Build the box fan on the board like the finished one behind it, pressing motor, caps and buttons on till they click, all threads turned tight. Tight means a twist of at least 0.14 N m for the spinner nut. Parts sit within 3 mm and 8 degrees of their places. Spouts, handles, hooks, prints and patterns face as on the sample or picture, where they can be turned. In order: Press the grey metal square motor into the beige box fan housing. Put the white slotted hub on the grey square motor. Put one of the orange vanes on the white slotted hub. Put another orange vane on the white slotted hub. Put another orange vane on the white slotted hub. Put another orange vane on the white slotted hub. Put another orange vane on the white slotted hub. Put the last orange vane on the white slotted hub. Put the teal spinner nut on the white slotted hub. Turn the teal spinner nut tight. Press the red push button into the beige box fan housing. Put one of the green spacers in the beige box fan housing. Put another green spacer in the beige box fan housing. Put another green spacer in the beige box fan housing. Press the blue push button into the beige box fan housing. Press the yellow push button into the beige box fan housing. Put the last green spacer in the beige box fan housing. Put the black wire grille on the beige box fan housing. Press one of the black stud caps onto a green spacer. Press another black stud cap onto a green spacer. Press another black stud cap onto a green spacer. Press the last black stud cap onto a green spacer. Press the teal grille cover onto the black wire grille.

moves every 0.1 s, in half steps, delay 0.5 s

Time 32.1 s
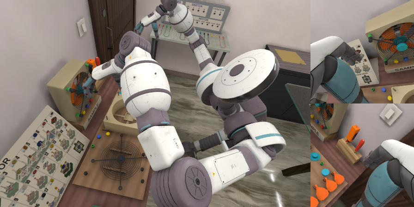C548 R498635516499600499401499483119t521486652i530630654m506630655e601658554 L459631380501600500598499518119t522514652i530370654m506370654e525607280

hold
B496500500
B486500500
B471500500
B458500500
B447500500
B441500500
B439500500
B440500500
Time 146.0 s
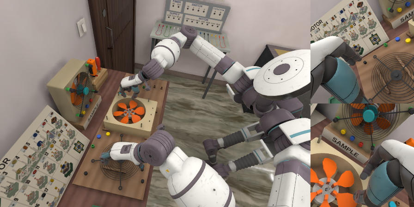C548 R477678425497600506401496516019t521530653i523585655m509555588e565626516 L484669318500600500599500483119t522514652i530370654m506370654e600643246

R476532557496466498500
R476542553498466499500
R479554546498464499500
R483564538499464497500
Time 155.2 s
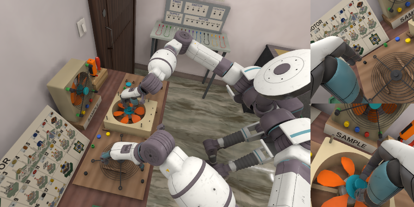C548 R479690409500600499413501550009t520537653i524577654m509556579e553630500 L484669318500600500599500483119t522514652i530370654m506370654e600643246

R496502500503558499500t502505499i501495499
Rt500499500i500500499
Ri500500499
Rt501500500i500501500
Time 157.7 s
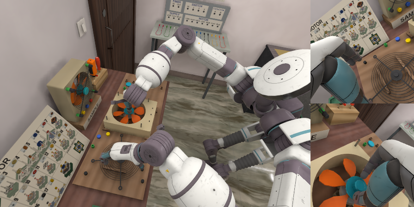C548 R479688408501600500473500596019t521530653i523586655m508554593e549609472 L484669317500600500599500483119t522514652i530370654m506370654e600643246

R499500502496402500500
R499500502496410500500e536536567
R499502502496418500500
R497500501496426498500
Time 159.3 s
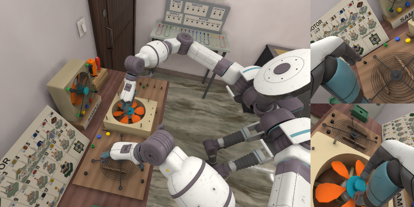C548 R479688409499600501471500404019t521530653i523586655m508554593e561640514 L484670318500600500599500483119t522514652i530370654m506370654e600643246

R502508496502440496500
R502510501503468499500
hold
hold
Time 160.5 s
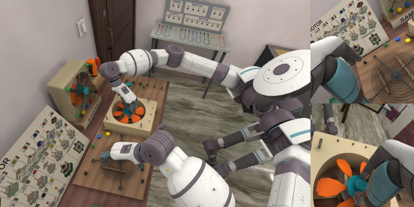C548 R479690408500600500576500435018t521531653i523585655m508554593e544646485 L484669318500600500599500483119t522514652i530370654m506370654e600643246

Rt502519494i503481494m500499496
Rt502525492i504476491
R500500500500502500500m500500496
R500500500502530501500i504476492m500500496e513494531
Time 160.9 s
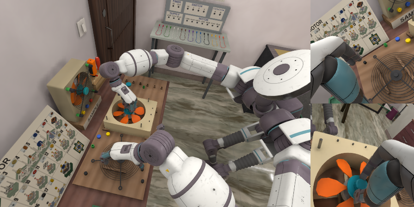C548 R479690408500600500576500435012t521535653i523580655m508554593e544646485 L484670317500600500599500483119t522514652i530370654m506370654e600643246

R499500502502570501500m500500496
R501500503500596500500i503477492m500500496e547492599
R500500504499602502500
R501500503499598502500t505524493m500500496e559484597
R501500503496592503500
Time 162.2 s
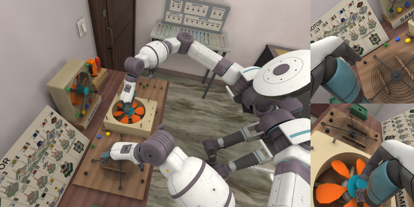C548 R479690408501600501456501410009t521537653i524578654m509555580e561637515 L484669318500600500599500483119t522514652i530370654m506370654e600643246

R499500502502582501500
R500500500502590501500
R500500500504596502500
R500500500504598502500e455476424
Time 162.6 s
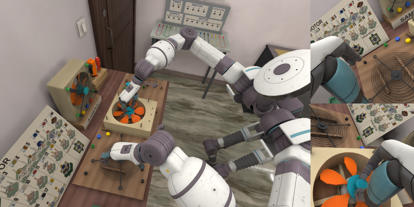C548 R479690408501600500417500444009t521537653i524579654m509555578e565630517 L484670317500600500599500483119t522514652i530370654m506370654e600643246

R501500498504600500500
R501500498504602500500e451482402
R502502496504604500500e457466394
R502502496505604498500e470430385
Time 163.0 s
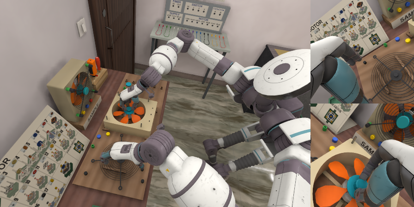C548 R479690409501600499400501503009t521537653i524578654m509555578e560633512 L484669318500600500599500483119t522514652i530370654m506370654e600643246

R502500496505602498500t505524492e478420377
R502500496504602497500e486434386
R500500496504600497500t504520494i503480494e487458395
R499500497503568499500t501508498i501492498
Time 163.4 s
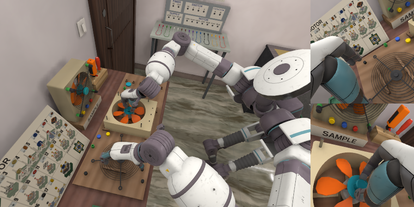C548 R479690409500600498428501570009t521537653i524578654m509555578e551629495 L484670318500600500599500483119t522514652i530370654m506370654e600643246

R499500497503528499500t499500500i500499500e495498470
R501500498t499499500i500500499
Rt500499500
Rt500499500i500500499
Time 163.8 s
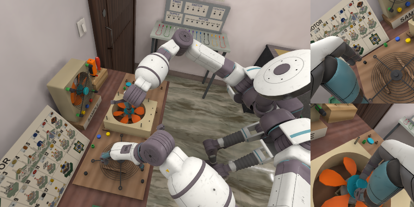C548 R479690408500600499496501600009t522537653i524578654m509555578e547615472 L484669317500600500599500483119t522514652i530370654m506370654e600643246

Rt500498500i500501500
Rt500495500i499503500
Rt500496500i499503500
Ri500503500
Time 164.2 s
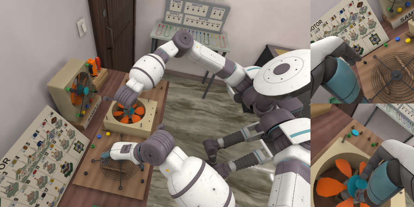C548 R479690408500600500517500598012t521535653i523581655m509555578e545613464 L484669318500600500599500483119t522514652i530370654m506370654e600643246

Rt501499500i500501500m500499505
Rm500498509
Rm500498509
Ri499501500m500500508
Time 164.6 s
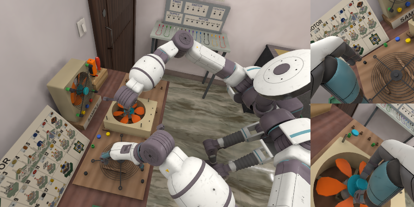C548 R479690408500600500517500599016t520532653i523583654m509555578e545613464 L484670318500600500599500483119t522514652i530370654m506370654e600643246

Ri500501500m500501506
Rm500500503
R500494500500488500500m500501502
R499488502498472499500
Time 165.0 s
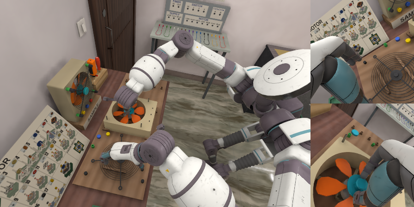C548 R479690408500600500517500599018t521531653i523585654m509554585e545613464 L484670317500600500599500483119t522514652i530370654m506370654e600643246

R501490503498442499500m500501501e519474538
R501496503500414500500m500500501e528470561
R501498503500400500500
R501498503497396501500e531506603
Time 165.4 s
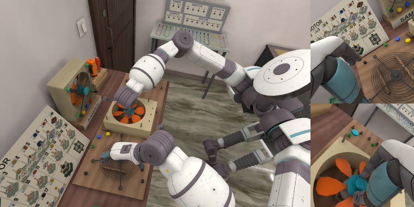C548 R479690408500600500516500599018t521531653i523586654m509554591e545613464 L484670317500600500599500483119t522514652i530370654m506370654e600643246

R499500502497394501500e531536618
R498502504497394501500e532558623
R498502504496396498500
R498500504496396500500
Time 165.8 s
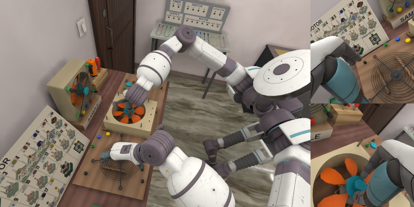C548 R479689408501600501468499595019t521531653i523586654m509554593e549609471 L484670317500600500599500483119t522514652i530370654m506370654e600643246

R499498502496400500500e546538592
R501500503496408500500
R500498500496414500500e530532555
R497500501496422500500
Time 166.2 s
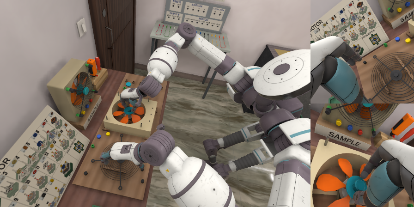C548 R479689408501600501411500545019t521531653i523586654m509554593e555615493 L484670318500600500599500483119t522514652i530370654m506370654e600643246

R497500501496428500500
R498502499496430498500e504530515
R498500499496430498500e495540506
R498498499496430498500e483562498
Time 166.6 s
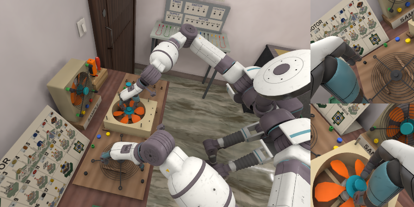C548 R479689409500600502403501476019t521531653i523586654m509554593e563623512 L484669318500600500599500483119t522514652i530370654m506370654e600643246

R500502500497428496500
R498502499499426497500
R499500497498424499500e466530461
R501500498499416497500
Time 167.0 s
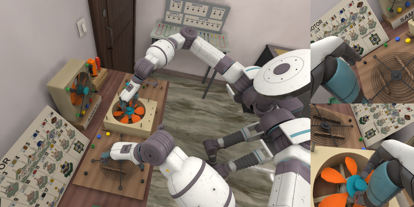C548 R479689409500600501429501429019t521531653i523586654m509554593e565629517 L484669318500600500599500483119t522514652i530370654m506370654e600643246

R499498497499406497500
R499502497499400497500e440516405
R499502497499396497500
R499504497502412496500e452496400
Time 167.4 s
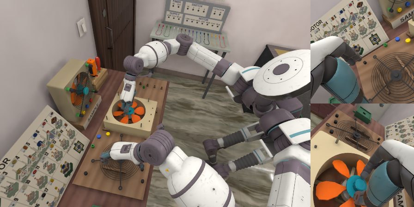C548 R479689409499600501475501403019t521531653i523586654m509554593e561640515 L484670318500600500599500483119t522514652i530370654m506370654e600643246

R502510496502440496500
R501508498503466499500e483490458
R502506501503486499500
hold
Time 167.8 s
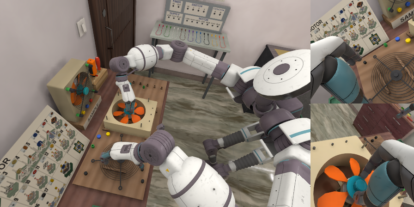C548 R479689409499600499543500410019t521531653i523586654m509554593e551645501 L484670318500600500599500483119t522514652i530370654m506370654e600643246

R500500500i499501500
Rt500503500i500498500
Rt500504500i500497500
hold
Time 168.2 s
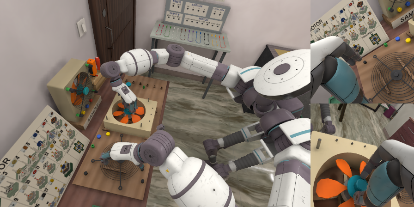C548 R479691408500600499575500433019t521531653i523586654m509554593e545645486 L484670317500600500599500483119t522514652i530370654m506370654e600643246

Rt500503500i500497500
Rt500503500i500497500
Rt500499500i500497500
Rt500498500i500497500
Ri500496500
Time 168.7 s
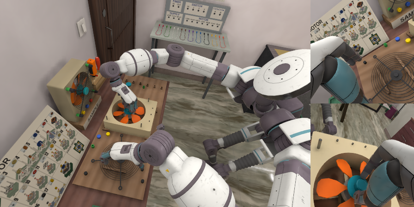C548 R479690408500600500575500433016t521533653i523585654m509554593e544645486 L484670317500600500599500483119t522514652i530370654m506370654e600643246

Rt500501500i499500500
Rt501511498i501491498m500500498
Rt502521494i503482494m500499496
Rt502525492i504477492
R500500500500526500500m500500496
R500500500502566501500t502524493i504477492m500500496e529500568
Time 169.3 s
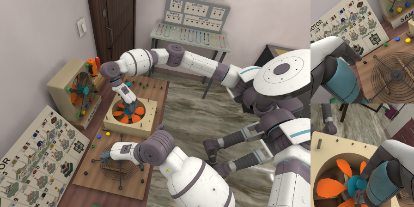C548 R479690408500600500575500433013t521533653i523580655m509554593e544645486 L484669317500600500599500483119t522514652i530370654m506370654e600643246

R499500502502594501500m500500496
R501500503499602502500m500500496e556490604
R499500502496598503500t505523493m500500496
R499500502496592503500e553470578
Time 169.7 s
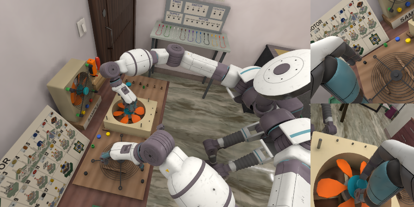C548 R479691408500600500573500432009t522537653i524579654m509553589e544645486 L484670317500600500599500483119t522514652i530370654m506370654e600643246

R499500502499586502500m500500496
R501502503499578502500
R499502502499574502500
R499502502499572502500t506524492m500502499e527458522
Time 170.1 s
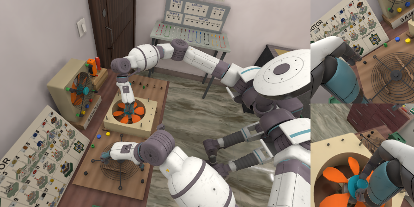C548 R479690408501600502515502401008t519538652i524579654m509554584e552644502 L484669318500600500599500483119t522514652i530370654m506370654e600643246

R501502503501570503500
R501502503501568503500
R499502502501570503500e496506498
R499500502502576501500e481536488
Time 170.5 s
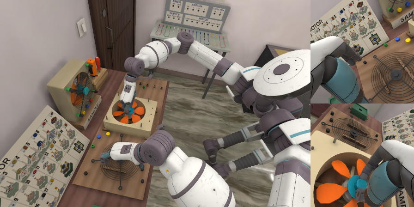C548 R479690408501600501456501410008t520537653i524579654m509554580e562637515 L484669317500600500599500483119t522514652i530370654m506370654e600643246

R499502502502580501500
R500502500504588502500
R500500500504594502500
R500500500504598502500e455474424
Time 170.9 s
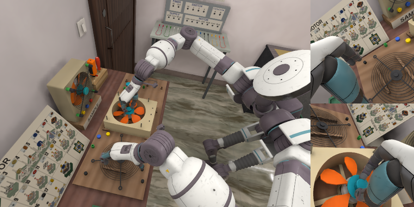C548 R479690409501600500417500443009t521538653i524579654m509556579e565629517 L484670317500600500599500483119t522514652i530370654m506370654e600643246

R500500500504600500500
R501500498504602500500e450478399
R501500498505602498500e455478397
R502502496505602498500e465448386
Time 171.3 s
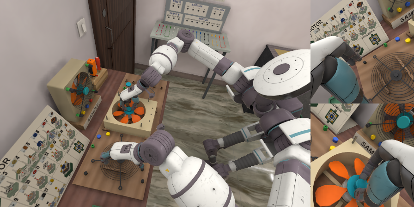C548 R479690409501600499400501502009t522537653i524579654m509556579e561633513 L484669318500600500599500483119t522514652i530370654m506370654e600643246

R502502496505602498500e479418380
R501500498504602497500e486428386
R501500498504602497500t505521493i503480493e488452394
R499500497504572497500t502510498i501491498e492476427
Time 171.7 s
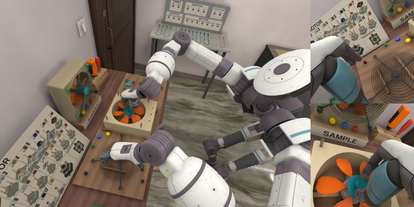C548 R479690409500600498427501569009t521537653i524579654m509556579e551629496 L484670318500600500599500483119t522514652i530370654m506370654e600643246

R501500498503532499500t499500500i499500500
Rt500499500i499500500
Rt500499500
Ri501500500
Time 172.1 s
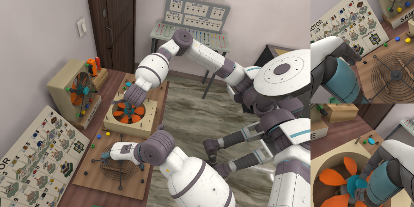C548 R479691408500600499494501600009t522537653i524579654m509556579e546616473 L484669317500600500599500483119t522514652i530370654m506370654e600643246

Rt500499500i501501500
Rt500496499i500504499
R500500500
Rt500498500
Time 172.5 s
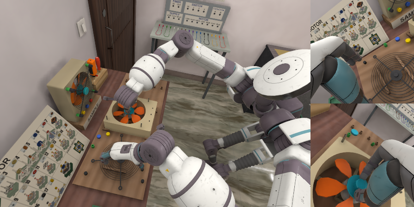C548 R479690408500600500518500598012t521535653i523581655m509556579e545613464 L484669318500600500599500483119t522514652i530370654m506370654e600643246

Rt500498501i499501501m500499506
Rm500500507
Ri499500501m500500507
Rm500500507
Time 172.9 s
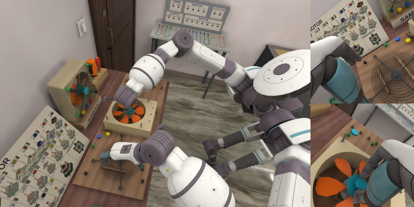C548 R480691408500600500518500598016t521533652i524583654m509556579e545613464 L484670317500600500599500483119t522514652i530370654m506370654e600643246

Rm500499506
Ri500501500
R500496500500488500500m500500502
R500488500500472500500m500500502e511480514
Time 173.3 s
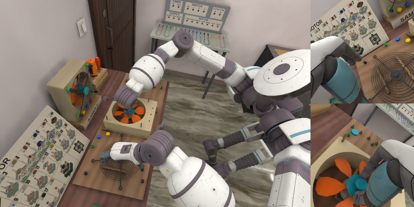C548 R479691408500600500518500598019t521530653i523585655m509555585e545613464 L484670317500600500599500483119t522514652i530370654m506370654e600643246

R499488502500446500500e518472531
R499494502498418499500e525472557
R501500503498400499500
R501498503497394501500e530508602
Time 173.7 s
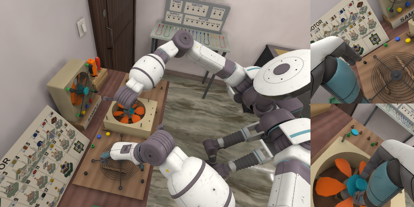C548 R479690408500600500517500599019t521530653i523586655m509554591e545613464 L484670317500600500599500483119t522514652i530370654m506370654e600643246

R501500503497394501500e531536618
R498500504497394501500e531560625
R498500504497394501500
R498500504496396500500e545546607
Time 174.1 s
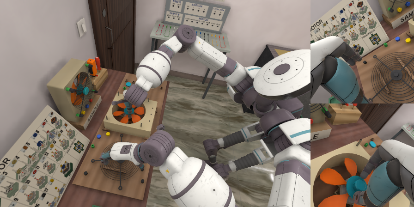C548 R479689408501600500470500595019t521530653i523586655m509554593e549608470 L484669317500600500599500483119t522514652i530370654m506370654e600643246

R502500501496402500500
R500500500496410500500e539534573
R497500501496416498500
R497500501496422498500
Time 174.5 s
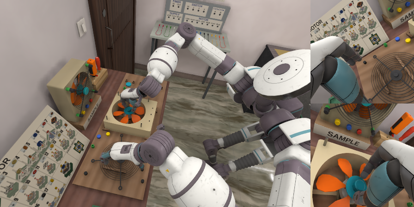C548 R479689409501600501411500546019t521530653i523586655m509554593e555614493 L484669317500600500599500483119t522514652i530370654m506370654e600643246

R497500501496426500500e514530529
R500500500496430500500
R498498499496432498500
R498500499497432496500e486562502
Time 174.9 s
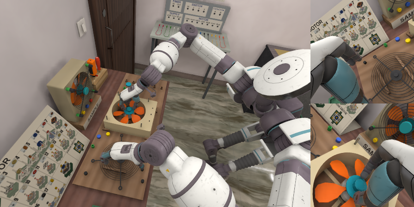C548 R479689409500600502402501478019t521530653i523586655m509554593e563622511 L484669318500600500599500483119t522514652i530370654m506370654e600643246

R497502501497430496500
R499504502496428498500
R498500499498424499500
R498500499499418497500e461526449
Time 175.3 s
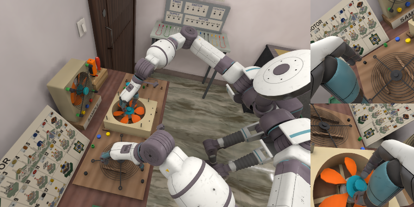C548 R479689409499600501428500431019t521530653i523586655m509554593e566628517 L484669318500600500599500483119t522514652i530370654m506370654e600643246

R499500497499408497500
R499500497499402497500
R499502497502398496500e444514398
R499504497502406496500e449494396
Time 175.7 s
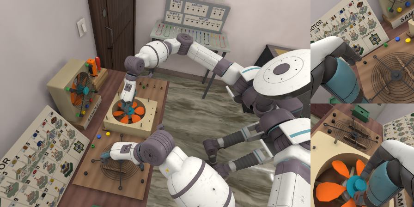C548 R479689409499600500472500404019t521530653i523586655m509554593e562640516 L484670318500600500599500483119t522514652i530370654m506370654e600643246

R500506496502430496500e463486417
R501508498501458498500
R502508501503480499500
hold
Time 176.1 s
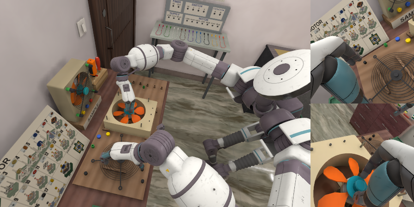C548 R479689409499600499538500408019t521530653i523586655m509554593e552646502 L484669318500600500599500483119t522514652i530370654m506370654e600643246

hold
Rt500503500i500496500
Rt500505500i500494500
Rt500505500i500494500
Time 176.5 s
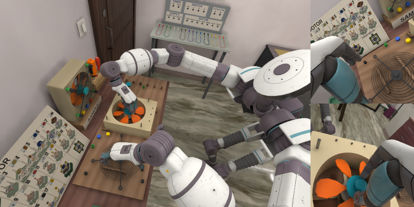C548 R479691408500600499575500434019t521530653i523586655m509554593e545645487 L484670317500600500599500483119t522514652i530370654m506370654e600643246

Rt500504500i501494500
Rt500504500i501494500
Rt501506499i502492498m500500499
Rt502516495i503483494m500500496
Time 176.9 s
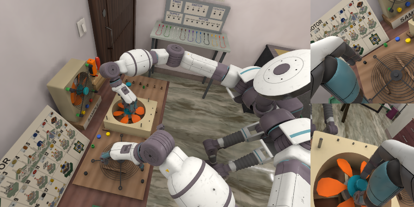C548 R479691408500600500575500434017t521532653i523584655m509554593e544645485 L484670317500600500599500483119t522514652i530370654m506370654e600643246

Rt503525491i504475490
R500500500500516500500m500500496
R500500500500554500500t503525492i504475491m500500496e523498556
R501500503500588500500m500500496
R500500504499602502500m500500496e553492605
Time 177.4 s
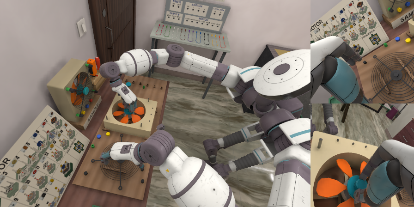C548 R479691408500600500575500434011t521536653i524579655m509554592e544645485 L484669317500600500599500483119t522514652i530370654m506370654e600643246

R500500504499600502500
R501500503499594502500m500500496e555476583
R501500503499588502500
R501500503498580504500t505525492m500500496e541462552
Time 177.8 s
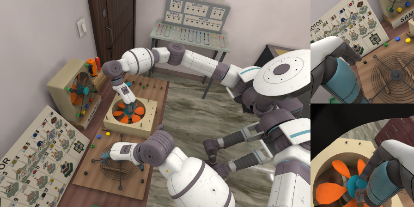C548 R479691408500600501556501417009t521536653i524578654m509554587e546645490 L484670317500600500599500483119t522514652i530370654m506370654e600643246

R501500503498574504500
R501500503499572502500m500501498
R501500503501572503500e521454512
R502502501501570503500
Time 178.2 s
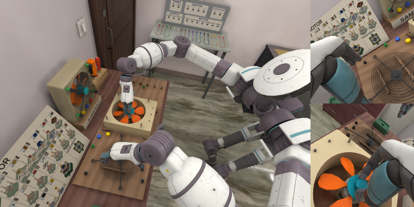C548 R479691409501600501488502401009t520537653i525578655m509554582e557642509 L484669317500600500599500483119t522514652i530370654m506370654e600643246

R502502501502568501500e501490498
R502500501502574501500e485530490
R499500502502580501500
R499500502502586501500
